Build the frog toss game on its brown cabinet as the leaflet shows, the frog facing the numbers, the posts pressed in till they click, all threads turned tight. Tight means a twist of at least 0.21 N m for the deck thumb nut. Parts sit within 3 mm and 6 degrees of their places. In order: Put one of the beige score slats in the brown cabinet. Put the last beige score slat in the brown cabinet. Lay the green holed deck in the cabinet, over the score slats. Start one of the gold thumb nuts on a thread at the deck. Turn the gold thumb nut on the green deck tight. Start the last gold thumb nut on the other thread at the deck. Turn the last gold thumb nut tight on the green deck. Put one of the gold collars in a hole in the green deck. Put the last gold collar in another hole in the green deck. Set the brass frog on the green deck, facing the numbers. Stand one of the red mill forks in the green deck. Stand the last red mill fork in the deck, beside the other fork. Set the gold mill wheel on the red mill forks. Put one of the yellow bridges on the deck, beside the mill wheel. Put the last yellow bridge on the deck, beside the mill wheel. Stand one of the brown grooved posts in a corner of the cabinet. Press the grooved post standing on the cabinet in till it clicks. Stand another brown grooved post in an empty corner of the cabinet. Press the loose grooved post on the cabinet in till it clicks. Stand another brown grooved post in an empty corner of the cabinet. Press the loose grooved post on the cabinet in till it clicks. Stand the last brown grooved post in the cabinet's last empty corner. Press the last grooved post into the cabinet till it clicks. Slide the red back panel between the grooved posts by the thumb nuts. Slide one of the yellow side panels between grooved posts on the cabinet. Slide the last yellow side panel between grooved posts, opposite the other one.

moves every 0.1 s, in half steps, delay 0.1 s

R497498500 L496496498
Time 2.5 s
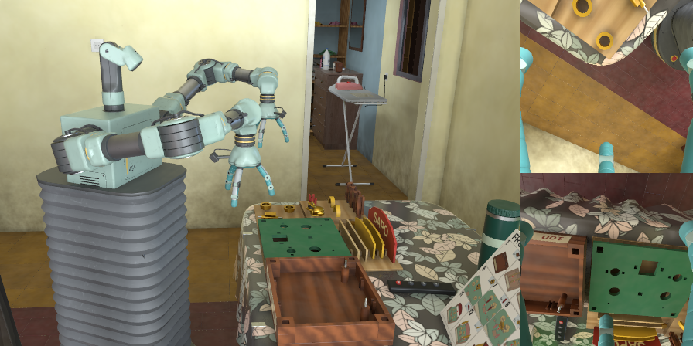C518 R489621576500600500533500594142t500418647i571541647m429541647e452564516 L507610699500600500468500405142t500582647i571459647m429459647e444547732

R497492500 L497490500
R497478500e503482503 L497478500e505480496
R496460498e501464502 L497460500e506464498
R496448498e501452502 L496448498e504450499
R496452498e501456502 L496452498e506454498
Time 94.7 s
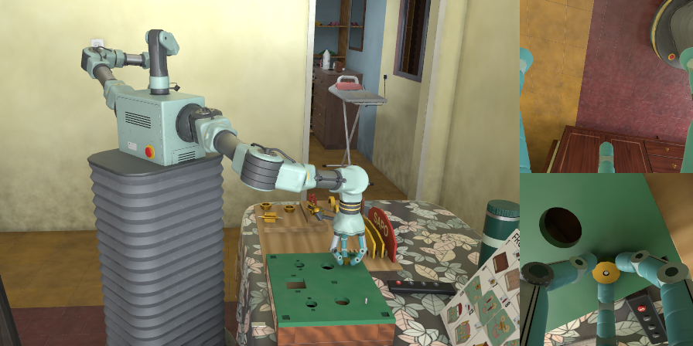C518 R563662552500600500584500555024t500480647i517510647m482510647e500586524 L382601786500600500573500432142t500582647i571459647m429459647e327538743

R500498500500366500500t500496499i504502499m496503499
R499498498499362498500t500496500i504502500m497502500
R497498500499362498500e507478502
R497498500500362500500i501501501
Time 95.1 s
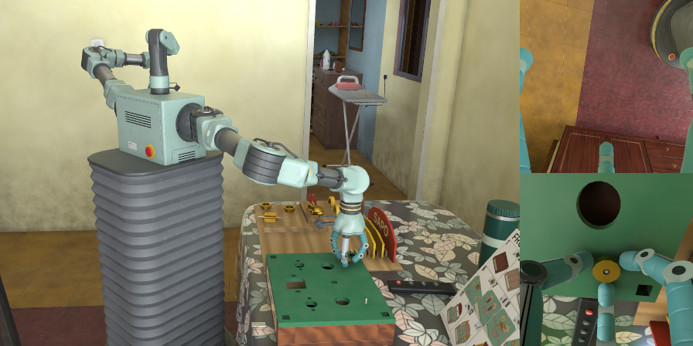C518 R563662552501600500515500599033t500476647i521512646m478513647e502581524 L382601786500600500573500432142t500582647i571459647m429459647e327538743

R498496501500360500500
R499498498500360500500e508482504
R499498498499360498500
R499498498499362498500
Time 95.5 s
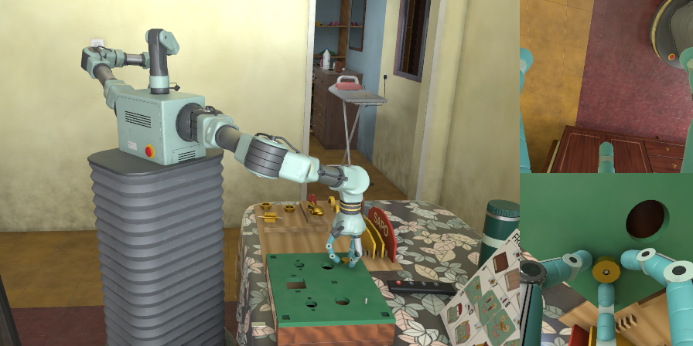C518 R563662552500600500448500586034t500475647i522513647m478513647e503579525 L382601786500600500573500432142t500582647i571459647m429459647e327538743

R497496500499362498500e509484505
R497498500500362500500
R497498500500360500500
R499498498500360500500e505486503
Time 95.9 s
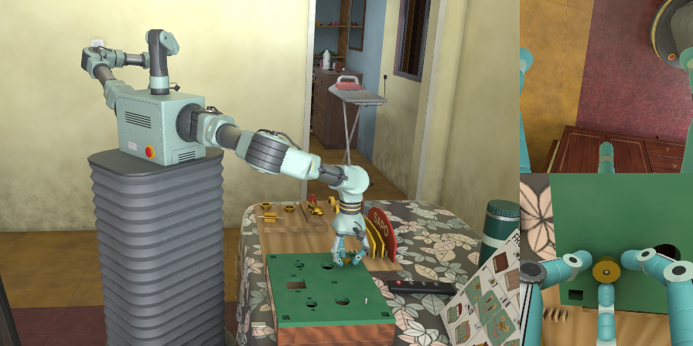C518 R563662552500600500403500523034t500475647i522513647m478513647e504576525 L382601786500600500573500432142t500582647i571459647m429459647e327538743

R499496498499360498500
R499496498499362498500
R497498500499362498500e505488503
R498498501500362500500
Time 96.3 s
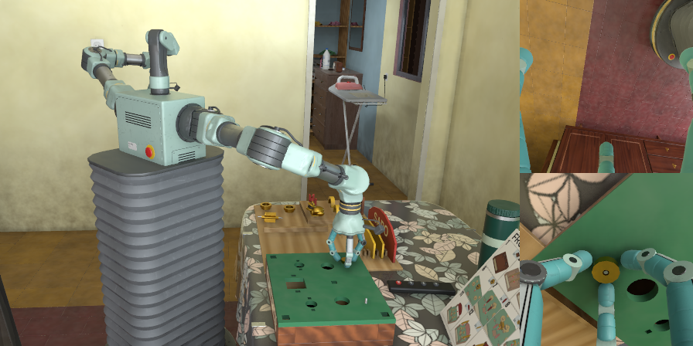C518 R563662552501600500415501447034t500475647i522513647m478513647e505573526 L382601786500600500573500432142t500582647i571459647m429459647e327538743

R498498501500360500500
R499498498500360500500e507488505
R499498498500360500500
R499498498499362498500e505496503
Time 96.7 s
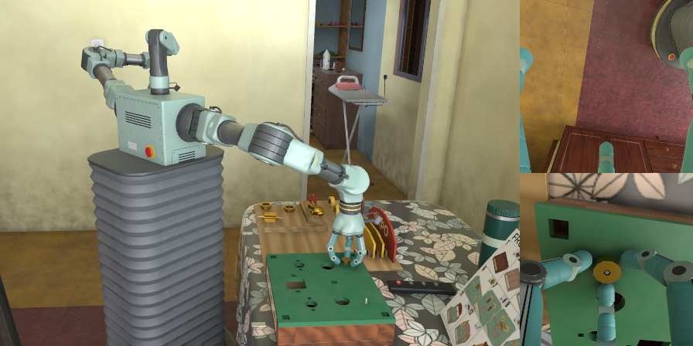C518 R563662552500600500479500402034t500475647i522513647m478513647e506571526 L382601786500600500573500432142t500582647i571459647m429459647e327538743

R499496498499362498500
R499496498499362498500
R499496498500360500500e505492503
R497498500500360500500
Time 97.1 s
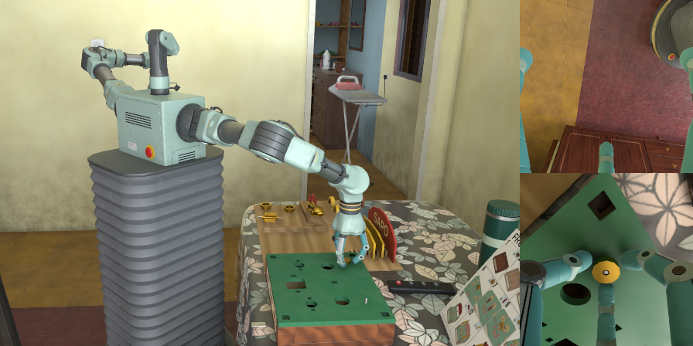C518 R563662552501600500554500416034t500475647i522513647m478513647e506569527 L382601786500600500573500432142t500582647i571459647m429459647e327538743

R497498500500360500500
R497498500500384500500
R499498498500426500500
hold
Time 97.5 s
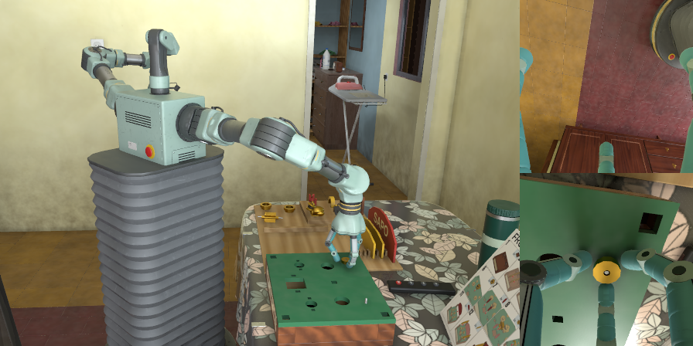C518 R563662552500600500597500475034t500475647i522513647m478513647e507567528 L382601786500600500573500432142t500582647i571459647m429459647e327538743

hold
hold
hold
R497498500499512498500t500504500i496498500m504498500e499508498
R497498500497530500500t500505500i496497500m505497500
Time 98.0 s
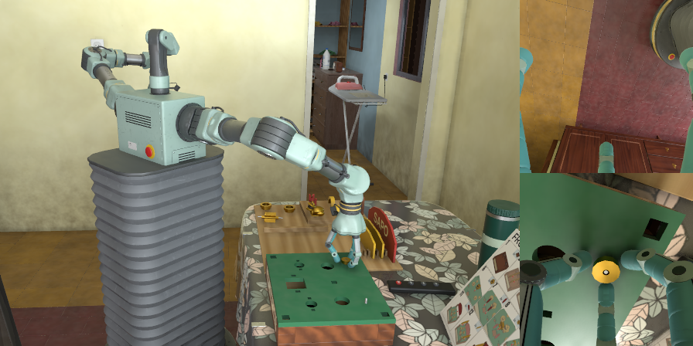C518 R563662552500600501599500483034t500475647i522513647m478513647e507567528 L382601786500600500573500432142t500582647i571459647m429459647e327538743

R497498500500566500500t500505500i496497500m505497500
R499498498500600500500t500505500i495497500m505497500
R499498498500626500500t500505500i499500500m505497500e497512497
R499498498500636500500t500507497i490495495m510494495
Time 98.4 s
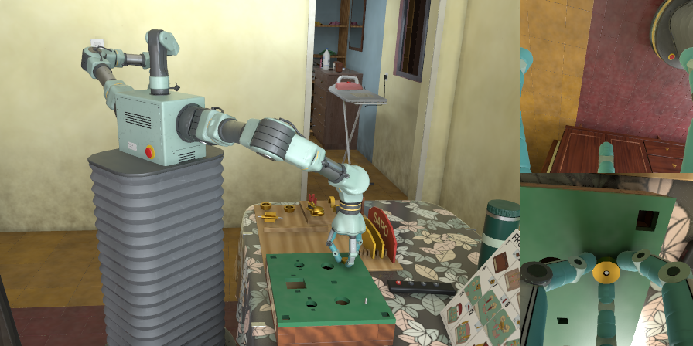C518 R563662552500600500585500447024t500480647i518510647m483511647e507568527 L382601786500600500573500432142t500582647i571459647m429459647e327538743

R499498498500638500500t500515492i481489488m518488488
R499498498502638499500t500518490i476487485m522484484e493512495
R500496500502640499500i478488486m520485486
R498496501502640499500t500520489i476487485m522484484
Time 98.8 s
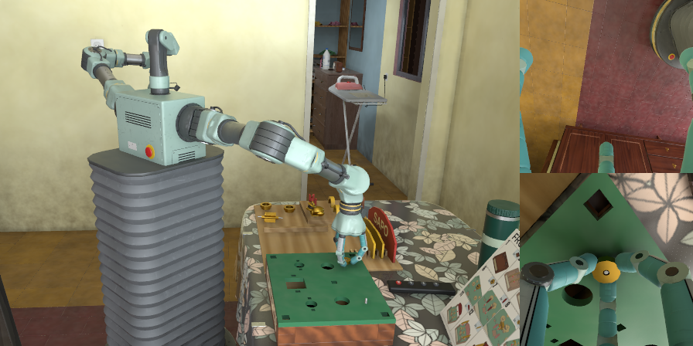C518 R563662552500600500522500403020t500482646i516509646m486510646e506570527 L382601786500600500573500432142t500582647i571459647m429459647e327538743

R500496500500640500500e499512498
R499496498500640500500i476486484m523483483
R499496498500640500500t500520489
R499494498499640498500e493514495
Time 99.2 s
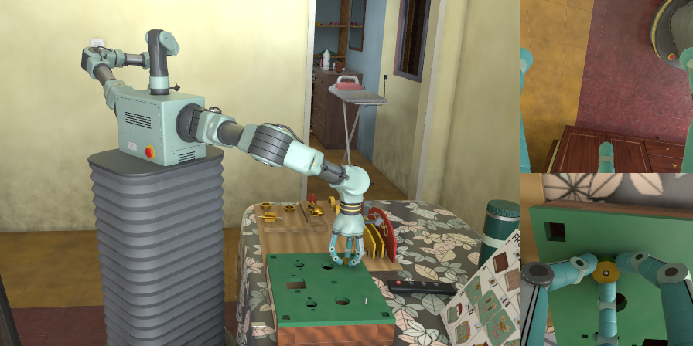C518 R563662552500600500454500411020t500482646i516509646m485510646e506572526 L382601786500600500573500432142t500582647i571459647m429459647e327538743

R499496498499638498500
R499496498500638500500
R499496498500638500500e497516497
R499494498500640500500
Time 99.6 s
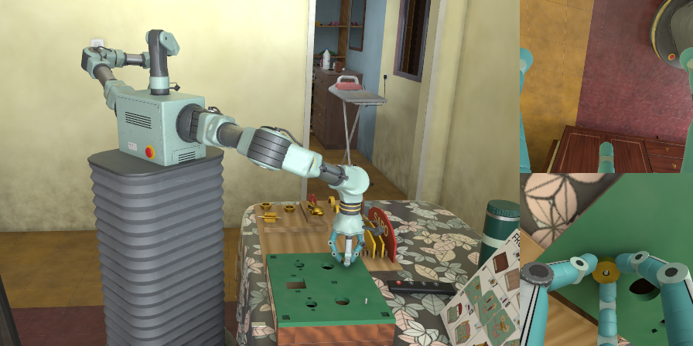C518 R563662552500600500405500470020t500482646i516509646m485510646e505574526 L382601786500600500573500432142t500582647i571459647m429459647e327538743

R499494498500640500500i477485484m522482483
R499496498500640500500e493516495
R499496498500640500500
R499494498499640498500e492522496 Le501502502
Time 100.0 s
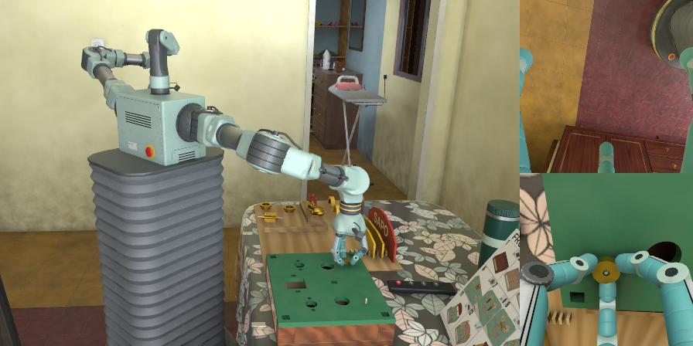C518 R563662552500600500412500547020t500482646i516509646m485510646e504576525 L382601786500600500573500432142t500582647i571459647m429459647e327538743

R499494498500640500500
R499494498500640500500
R497494497500640500500e493522498
R497494497500640500500m521480484
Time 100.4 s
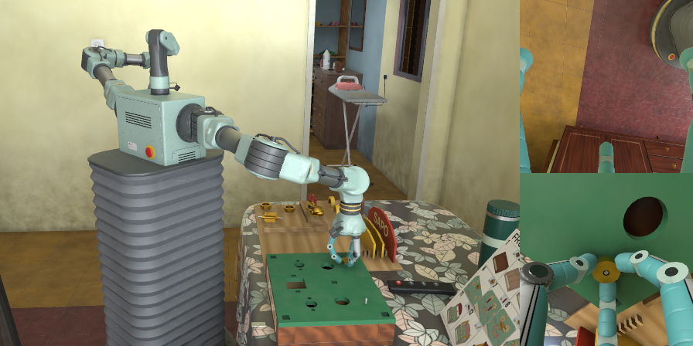C518 R563662552500600500472500596020t500482646i516508646m486510646e503579525 L382601786500600500573500432142t500582647i571459647m429459647e327538743

R496494498500640500500
R496494498502640499500
R496494498500640500500m518478484e494528499
R497496500500486500500i472491484m517477484
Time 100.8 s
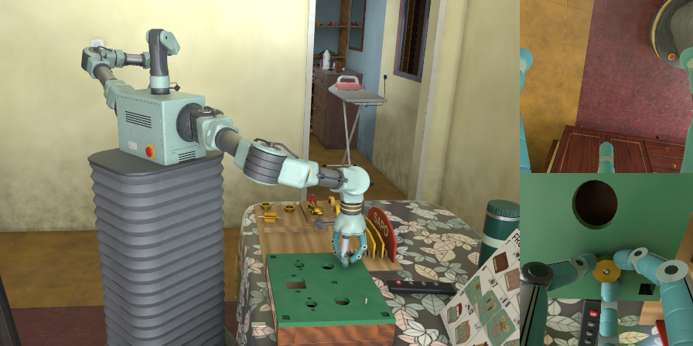C518 R564662552500600500548500588021t500482646i519505646m488512646e502583524 L382601786500600500573500432142t500582647i571459647m429459647e327538743

Ri469494484m517482486
hold
Ri471490483m521487486
Ri474486483m523490485
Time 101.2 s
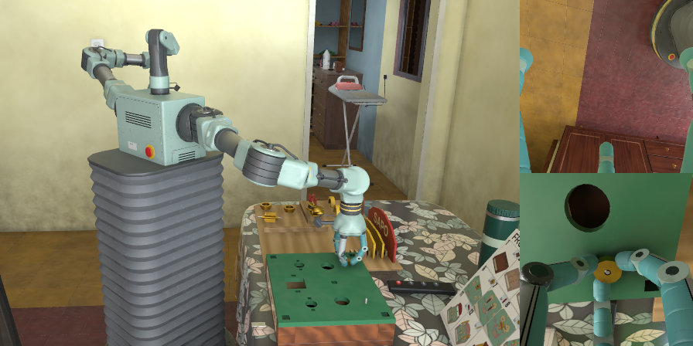C518 R563662552500600500547500588020t500483646i517509646m483503645e502583524 L382601786500600500573500432142t500582647i571459647m429459647e327538743

R500496500t500516492i480488488m520493489
R500496500502490499500t500506497i492495496m508497496
R498494501502476499500t500499500i501500500m499500500
R500494503502444499500t500498500i502501500m499501500
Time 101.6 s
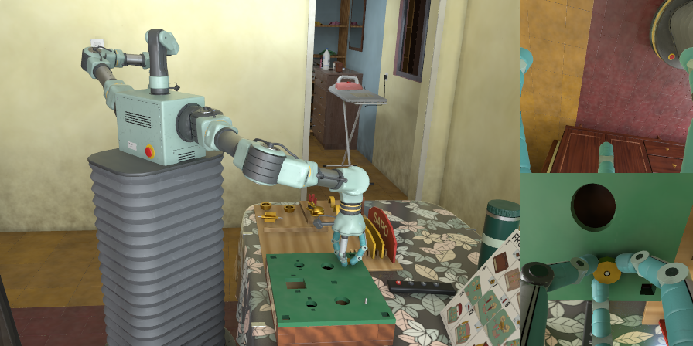C518 R563662552500600500542500591020t500482646i516510646m482502646e502583524 L382601786500600500573500432142t500582647i571459647m429459647e327538743

R498496501500414500500t500497500i502502500m498502500
R498496501500390500500t500497500i503502500m497503500e508486504
R499498498499380498500
R499498498499378498500t500498500i502500500
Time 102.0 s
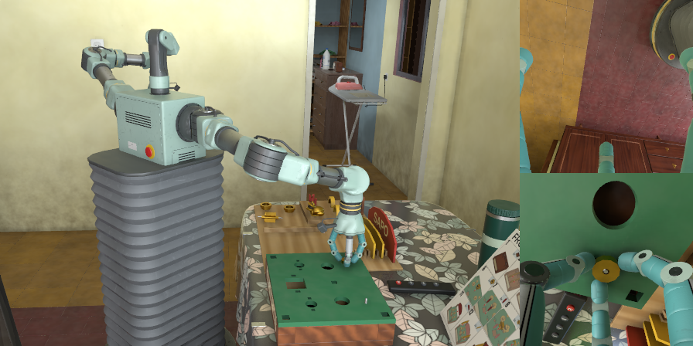C518 R563662552500600500503500600028t500478646i519512646m479504646e502580524 L382601786500600500573500432142t500582647i571459647m429459647e327538743

R497498500499382498500t500499500m498502500
R497498500500412500500t500499500m500504500
R497496500500450500500t500499500i501500500m500505501
Ri501501500m501505501
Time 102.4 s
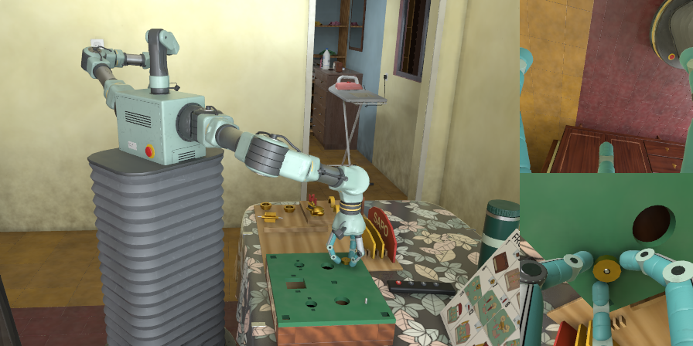C518 R563662552501600500441500581031t500476646i521512646m477506646e503577525 L382601786500600500573500432142t500582647i571459647m429459647e327538743

hold
R499498498m500503500
Rt500499500e501506502
Rm500501500
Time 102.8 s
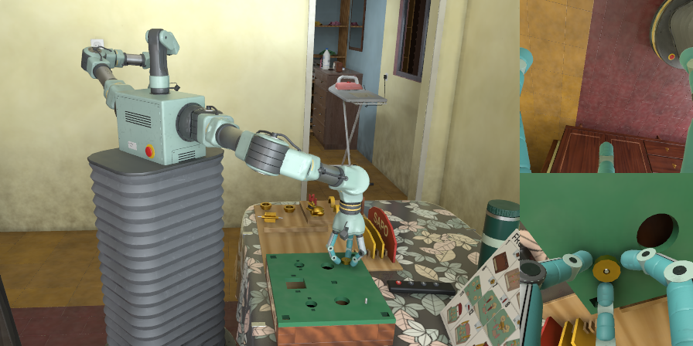C518 R563662552501600500434500576033t500476646i522513646m478512647e503577525 L382601786500600500573500432142t500582647i571459647m429459647e327538743

hold
hold
R496498498t500507500i494496500m506497500
R496498498498500501500t500502500i498499499m503499499
R496498498t500508497i489494495m512494495
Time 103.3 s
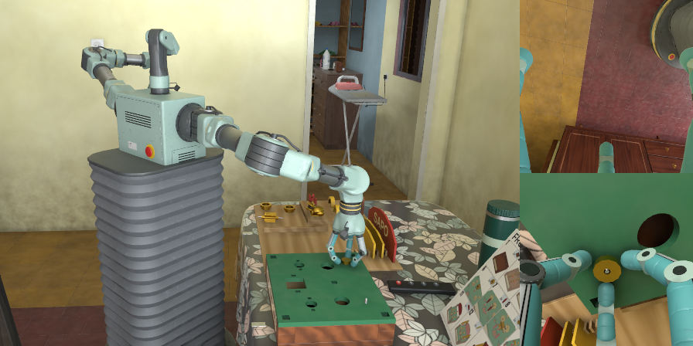C518 R563662552501600500435500576032t500476646i521512646m479512647e503577525 L382601786500600500573500432142t500582647i571459647m429459647e327538743

Rt500504500i496498500m504498500
Rt500501501i502501501m498501501
Rt500505498i493496497m507495497
Rt500514493i482490489m518489489
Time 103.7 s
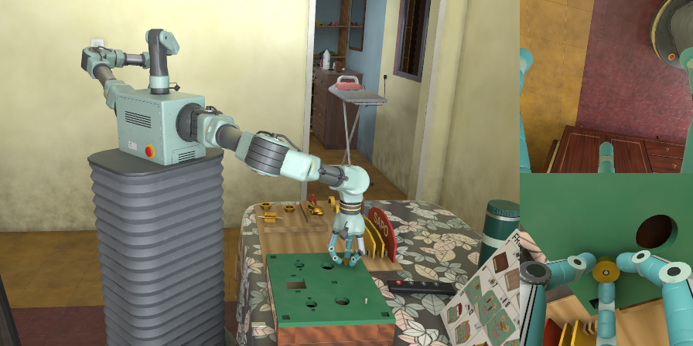C518 R563662552500600500435500576024t500480647i518510646m483510646e504577525 L382601786500600500573500432142t500582647i571459647m429459647e327538743

Rt500516491i479488487m521487486
R497496500502506499500m521488487
R497496500502520499500i481490489
R497496500500532500500
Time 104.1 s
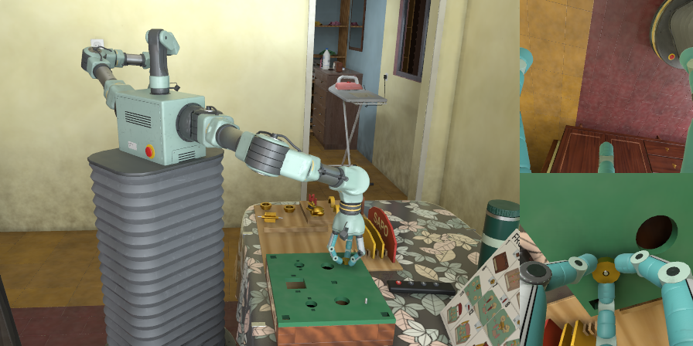C518 R563662552500600500435500576021t500482645i516508645m484509645e503577525 L382601786500600500573500432142t500582647i571459647m429459647e327538743

R497496500500540500500
R497496500500542500500
R497496500500544500500t500516492i477491487m521485486e497512500
R497496500500544500500t500517491i476492486m521485485
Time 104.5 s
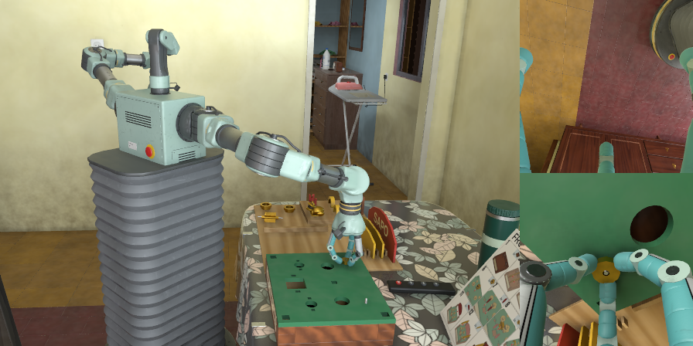C518 R563662552500600500451500587021t500482645i517507645m485510645e503578525 L382601786500600500573500432142t500582647i571459647m429459647e327538743

R499496498500544500500m521484485
R499496498500542500500
R497496500500542500500
R497496500500542500500i475493486
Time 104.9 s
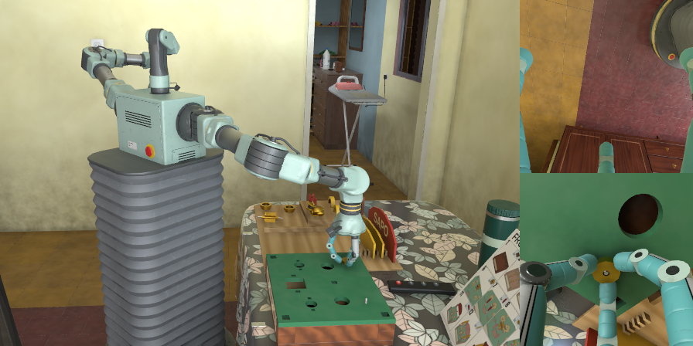C518 R563662552500600500474500597020t500482645i517507645m485511645e503579525 L382601786500600500573500432142t500582647i571459647m429459647e327538743

R497496500500544500500
R497496500500544500500
R499496498500544500500i474495486m520481485
R499496498500538500500e496510498
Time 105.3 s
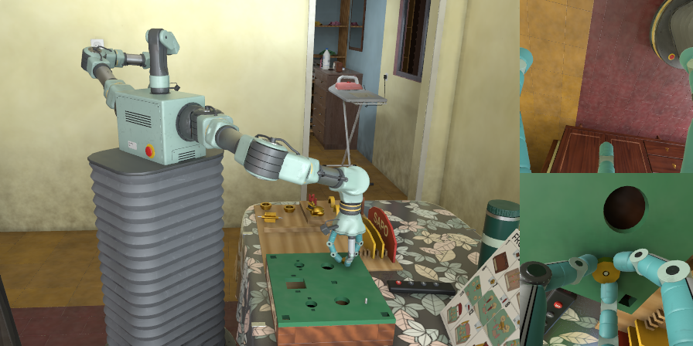C518 R563662552500600500498500600021t500482645i517507645m486512645e503580525 L382601786500600500573500432142t500582647i571459647m429459647e327538743

R499496498500530500500
R497496500500522500500m518479485
R496496498500518500500
R496496498500516500500
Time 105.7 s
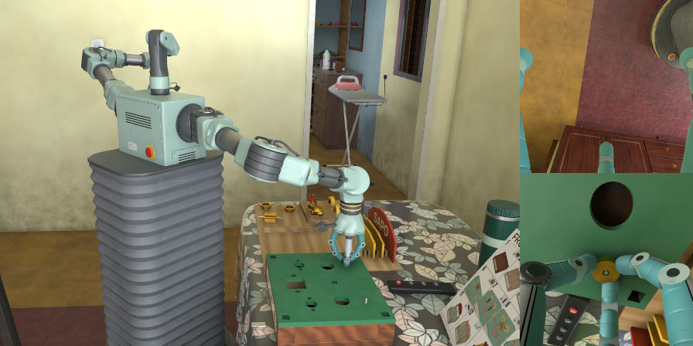C518 R563662552500600500516500599020t500482645i515510645m487512645e502581524 L382601786500600500573500432142t500582647i571459647m429459647e327539743

R496496498500516500500i477490486m516478485
R496496498500516500500
R496496498500516500500
R496496498500514500500
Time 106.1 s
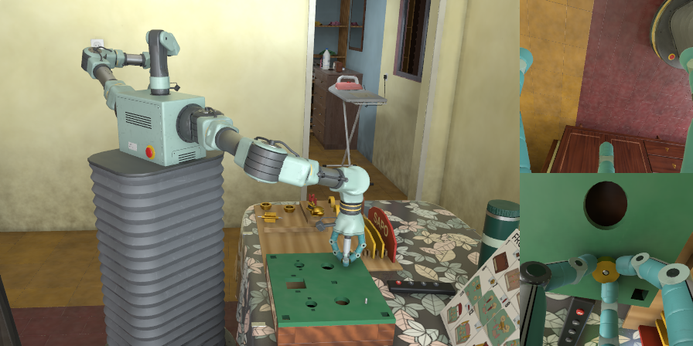C518 R563662552500600500524500597020t500481645i514510644m487512645e502581524 L382601786500600500573500432142t500582647i571459647m429459647e327539743

R496496498500516500500
R496496498500516500500i478490486m516477485
R496496498500516500500
R496496498500516500500m515476485
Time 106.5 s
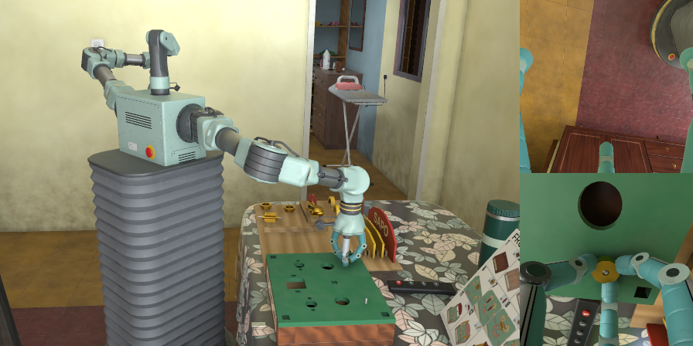C518 R563662552500600500532500595020t500481645i515510644m487512645e502582524 L382601786500600500573500432142t500582647i571459647m429459647e327539743

R496496498500516500500
R496496498502516499500
R496496498502516499500
R496496498500516500500i478492487m514475484
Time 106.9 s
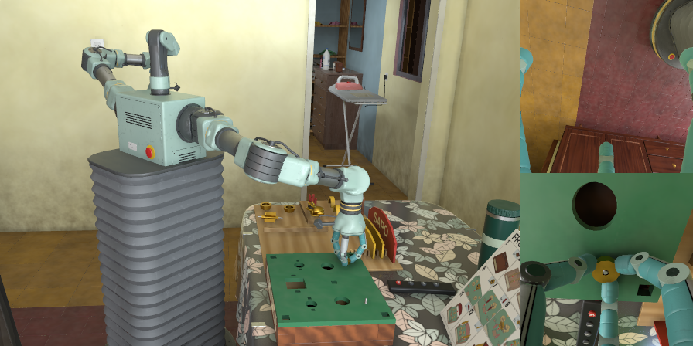C518 R563662552500600500540500592020t500481645i515509644m487512645e502582524 L382601786500600500573500432142t500582647i571459647m429459647e327539743

R496496498500516500500
R497496500500500500500
hold
Ri478492488m514474485
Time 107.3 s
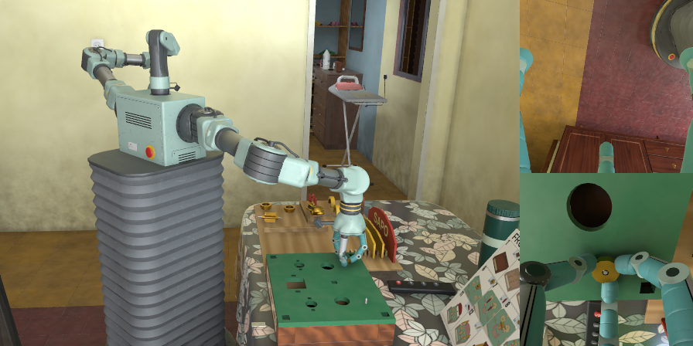C518 R563662552500600500545500589020t500481645i515509644m487512644e502582524 L382601786500600500573500432142t500582647i571459647m429459647e327539743

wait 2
Rt501516492i482493490m516480486
Rt500507497i492497496m506490495
R497494497t500499500i501500500m499500500
Rt500498500i501501500m498501500
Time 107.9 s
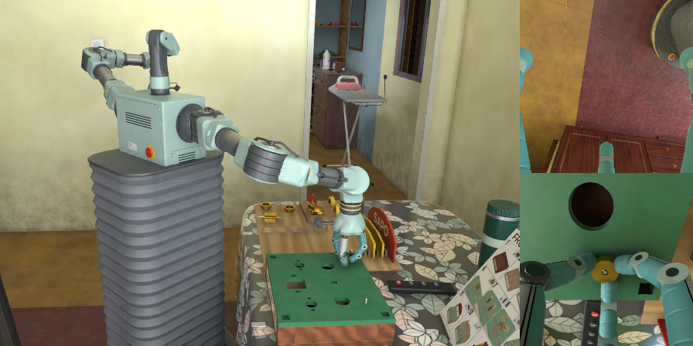C518 R563662553500600500542500591020t500480645i515509644m487511645e502582524 L382601786500600500573500432142t500582647i571459647m429459647e327539743

R496492498t500497500i502502500m497501500
R497488500t500496500i502502500m497500500
R497472500t500489501i511506501m488504501
R495458504500494500500t500487501i514508501m481506501
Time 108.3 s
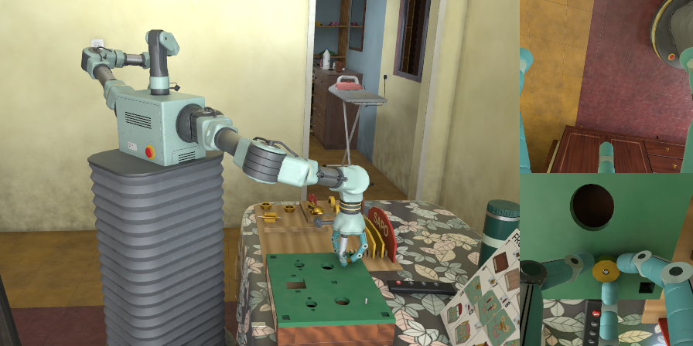C518 R563661552500600500543500590029t500476645i518511645m483514645e502581524 L382601786500600500573500432142t500582647i571459647m429459647e327539743

R478448523500470500500t500489501m485505501
R455450546500440500500m492503500e481480489
R436462567500414500500t500497500i504502501m498501500e481482489
R426478577500400500500
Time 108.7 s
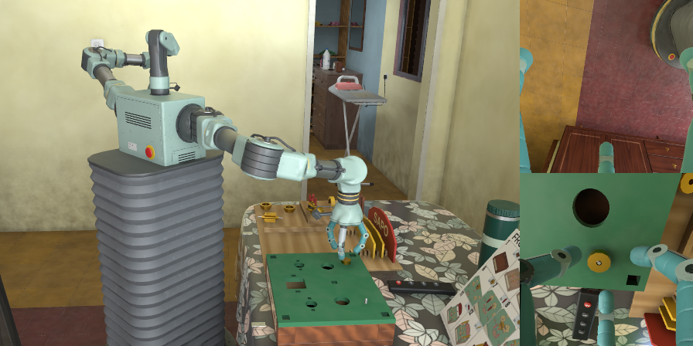C518 R560655555500600500531500595057t500464647i530518646m468519646e500579523 L382601786500600500573500432142t500582647i571459647m429459647e327539743

R423492583500394500500
R423506583500394500500
R423528583500394500500e516492507
R426552580500398500500e528504513
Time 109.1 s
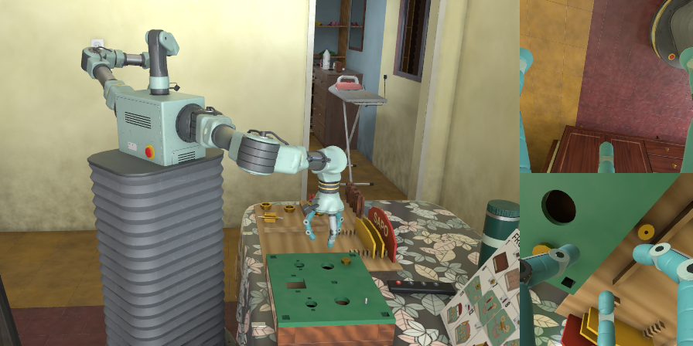C518 R547653570501600500466501594059t500463646i533519647m468519646e499575523 L382601786500600500573500432142t500582647i571459647m429459647e327538743

R437580566501416502500e542512520
R454598548501438502500
R472596525501464502500
R484580513
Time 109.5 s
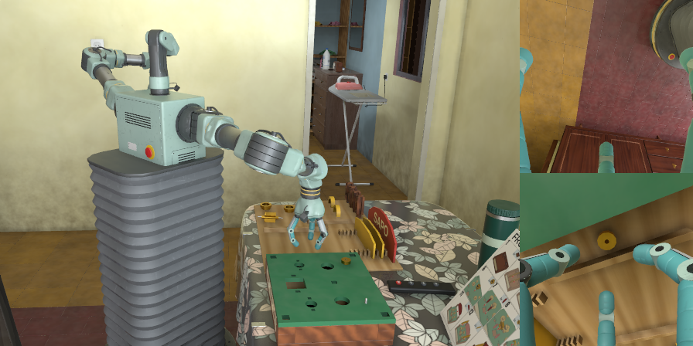C518 R537664580500600500429501571059t500463646i533519647m468519646e504576525 L382601786500600500573500432142t500582647i571459647m429459647e327539743

R493548503502494499500
R497522500502498499500
hold
hold
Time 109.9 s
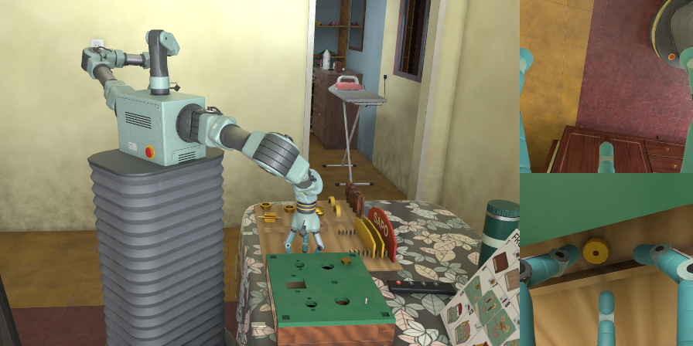C518 R536675582500600500424500565059t500463646i533519647m468519646e509578528 L382601786500600500573500432142t500582647i571459647m429459647e327539743

hold
hold
R499508498
R500518497
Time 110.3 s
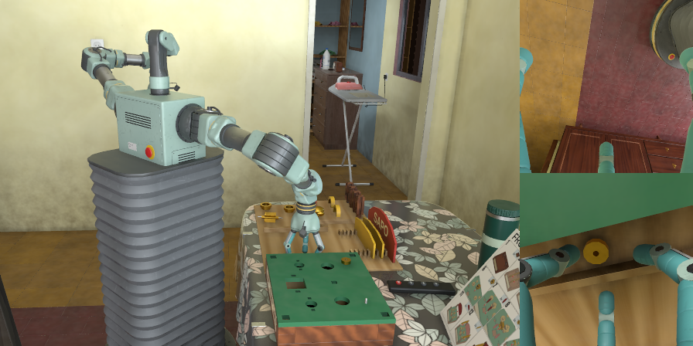C518 R536675582500600500424500564059t500463646i533519647m468519646e509578528 L382601786500600500573500432142t500582647i571459647m429459647e327539743

R500526497
R500524497
R499516498
hold
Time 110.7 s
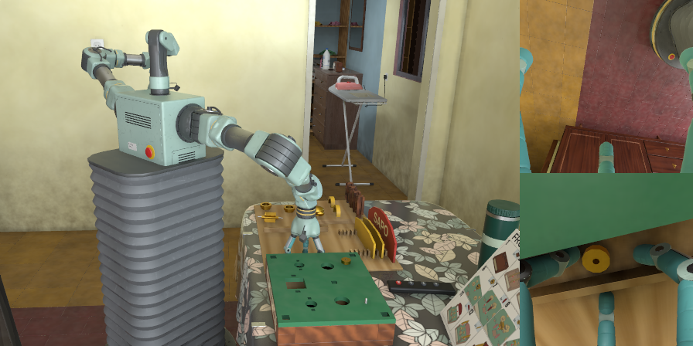C518 R536679582500600500424500564059t500463646i533519647m468519646e511579530 L382601786500600500573500432142t500582647i571459647m429459647e327539743

hold
hold
Rt500504500i496497500m503498500
Rt500505500i495497500m504498500
Rm504498500
